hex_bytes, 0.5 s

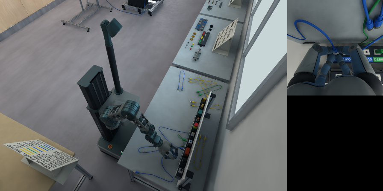R 221 1311 394, 69 62 -37, 72 -56 42, 13, tips 0 -18 157, 21 0 158, 0 14 154, -12 0 154. Base. Camera 1385, -1 81 59, 100 1 0

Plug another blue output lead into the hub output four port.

7D883D85A9AC82F8F9FFF8008A778B6FB80071C80070D73C8EB800736800800800
